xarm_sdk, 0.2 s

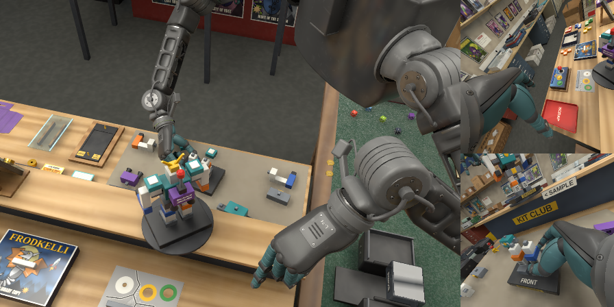R 373 -117 52, -52 68 -51, 78 62 3, 23, tips 15 20 124, 15 73 126, 7 43 70, -10 40 63. L 431 398 398, 0 0 -100, -100 0 0, 72, tips 15 12 123, 15 -105 124, 6 -43 75, -10 -40 67. Base. Camera 671 592 979, -34 -57 -75, -89 46 6
right.set_servo_cartesian([372.9, -117.4, 52.2, 177.2, -59.0, 130.9])
right.set_gripper_position(203)
right.move_thumb(15.4, 20.2, 124.3)
right.move_index(14.8, 73.0, 125.7)
right.move_middle(6.7, 43.4, 70.1)
right.move_ring(-9.9, 39.8, 63.4)
left.set_servo_cartesian([431.2, 398.2, 398.0, 180.0, 0.0, -90.0])
left.set_gripper_position(636)
left.move_thumb(15.1, 12.3, 123.0)
left.move_index(15.5, -105.5, 123.8)
left.move_middle(6.0, -43.5, 74.5)
left.move_ring(-9.6, -39.8, 66.6)
base.move(0.0, 0.0, 0.0)

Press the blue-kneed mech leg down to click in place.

right.set_servo_cartesian([372.8, -120.1, 51.5, 177.2, -59.0, 130.9])
right.set_gripper_position(194)
right.move_thumb(15.3, 20.9, 124.4)
right.move_index(14.8, 72.7, 125.8)
right.move_middle(6.2, 43.3, 73.7)
right.move_ring(-9.9, 39.9, 65.8)
left.set_servo_cartesian([431.3, 398.0, 398.0, 180.0, 0.0, -90.0])
left.move_thumb(15.0, 11.9, 123.1)
left.move_index(15.7, -105.6, 124.2)
left.move_middle(6.1, -43.5, 73.8)
left.move_ring(-9.9, -39.7, 66.7)
